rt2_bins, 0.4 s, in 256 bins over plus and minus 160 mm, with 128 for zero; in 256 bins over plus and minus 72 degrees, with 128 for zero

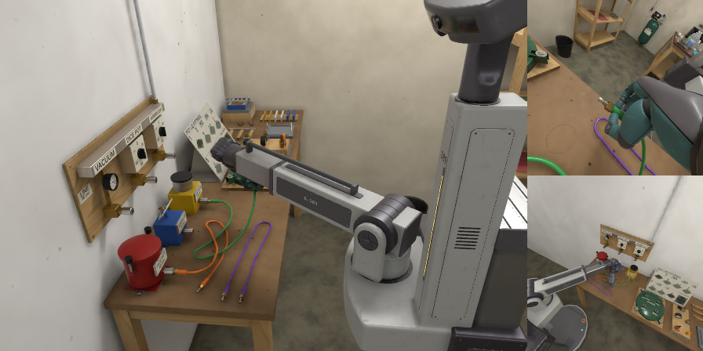R 470 -410 160, 8 -15 -99, -98 -21 -5, 0, tips 19 36 104, 19 59 103, 7 32 70, -8 29 64, -17 31 56. Base. Camera 203 859 925, 16 -86 -48, -99 -15 -6

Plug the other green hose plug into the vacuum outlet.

0 149 197 161 126 132 159 255 128 128 128 128 128 128 128 128 128 128 128 128 128 128 128 128 128 128
